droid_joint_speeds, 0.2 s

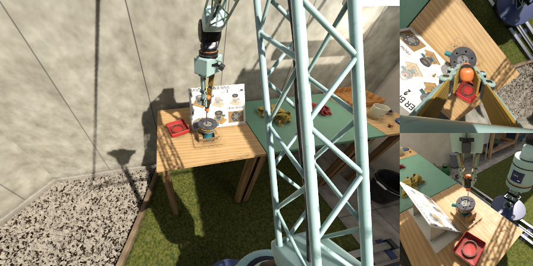R joints -1 33 93 0 54 141, 827 9 314, 0 0 -100, -64 77 0, 31. Torso joints 162. Base. Camera 62 194 778, 73 -14 -67, -19 -98 0

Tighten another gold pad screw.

[0.00, 0.00, -0.01, 0.01, 0.01, -1.50, 0.99, 0.000, 0.000, 0.000, 0.00]
